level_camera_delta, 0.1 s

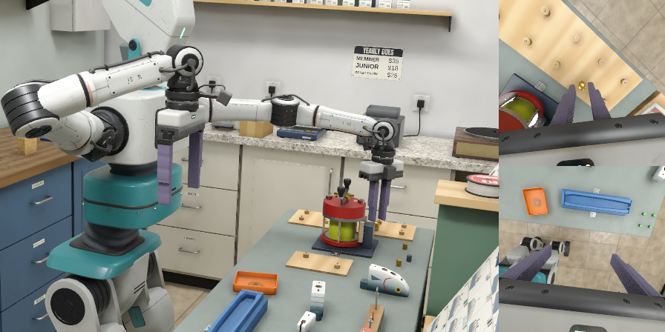R -119 383 1358, 0 100 0, -33 0 -94, 128. L 408 603 1963, 0 100 0, 86 0 51, 27. Base. Camera 654, 1 23 97, 100 -5 0

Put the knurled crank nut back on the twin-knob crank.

R500500500 L501513500 B500500500
